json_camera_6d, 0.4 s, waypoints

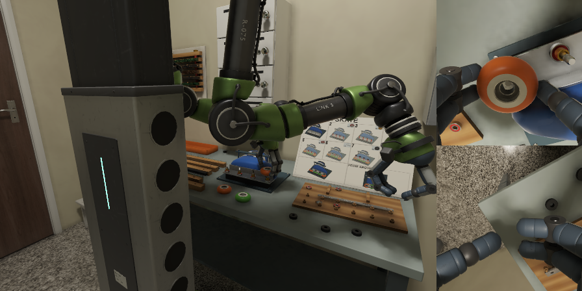R 408 118 539, 2 96 26, -53 -21 82, 14, tips 0 -16 130, 12 15 131, -12 15 131. L 194 95 931, 3 97 25, -46 -21 86, 50, tips 0 33 144, 12 -34 147, -12 -35 146. Base. Camera 426, -3 -97 -26
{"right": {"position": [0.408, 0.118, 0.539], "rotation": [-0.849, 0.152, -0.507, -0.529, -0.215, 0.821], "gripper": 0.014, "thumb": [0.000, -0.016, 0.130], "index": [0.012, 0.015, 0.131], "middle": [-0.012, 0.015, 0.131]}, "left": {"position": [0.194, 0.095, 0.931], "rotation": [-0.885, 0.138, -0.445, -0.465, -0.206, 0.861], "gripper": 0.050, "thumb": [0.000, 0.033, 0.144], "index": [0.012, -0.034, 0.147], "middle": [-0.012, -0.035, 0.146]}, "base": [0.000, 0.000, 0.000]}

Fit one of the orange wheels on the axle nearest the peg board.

{"right": {"position": [0.408, 0.118, 0.539], "rotation": [-0.849, 0.153, -0.506, -0.529, -0.214, 0.821], "gripper": 0.013, "thumb": [0.000, -0.016, 0.130], "index": [0.012, 0.014, 0.131], "middle": [-0.012, 0.015, 0.131]}, "left": {"position": [0.194, 0.116, 0.937], "rotation": [-0.885, 0.139, -0.445, -0.465, -0.206, 0.861], "gripper": 0.035, "thumb": [0.000, 0.002, 0.133], "index": [0.012, -0.007, 0.139], "middle": [-0.012, -0.007, 0.139]}, "base": [0.000, 0.000, 0.000]}
